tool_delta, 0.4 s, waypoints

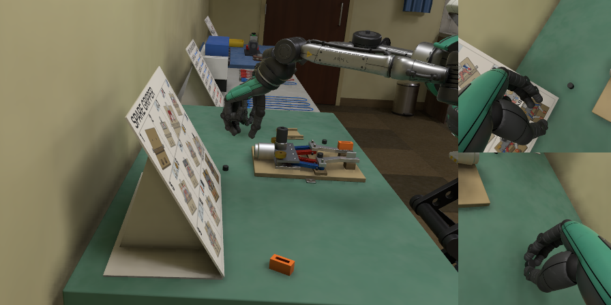R 80 398 1382, 0 100 0, -77 0 -64, 6, tips 15 36 124, 24 56 125, 6 57 125, -10 42 56, -22 42 51. L 51 312 996, 0 100 0, 86 0 -51, 25, tips 15 -27 124, 24 -67 125, 6 -67 125, -10 -40 66, -21 -39 60. Base. Camera 446, 2 35 94, 100 -5 0

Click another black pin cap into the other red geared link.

R505500494500500500494t502511497i498494498m500496498r499502500l500500500 L500500500500500500499t500500500i500500500r500500500l500500500 B500500500
